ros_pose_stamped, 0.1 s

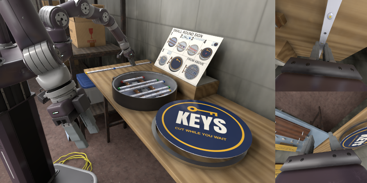R 457 -253 203, 38 1 -93, -1 100 0, 50. L 283 756 63, 30 31 -90, -72 70 0, 17. Base. Camera 676 -569 530, -23 86 -46, 96 26 2
right_pose: {position: {x: 0.4573, y: -0.2530, z: 0.2028}, orientation: {x: -0.003, y: 0.982, z: 0.003, w: 0.191}}
right_gripper: {position: 0.0498}
left_pose: {position: {x: 0.2832, y: 0.7555, z: 0.0631}, orientation: {x: -0.380, y: 0.899, z: 0.085, w: 0.201}}
left_gripper: {position: 0.0168}
base: {forward: 0.0000, left: 0.0000, turn_left: 0.000}

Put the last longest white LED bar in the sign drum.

right_pose: {position: {x: 0.4574, y: -0.2535, z: 0.2027}, orientation: {x: -0.003, y: 0.982, z: 0.004, w: 0.191}}
left_pose: {position: {x: 0.2872, y: 0.7383, z: 0.1161}, orientation: {x: -0.403, y: 0.896, z: 0.076, w: 0.171}}
left_gripper: {position: 0.0000}
base: {forward: -0.0001, left: 0.0000, turn_left: 0.000}
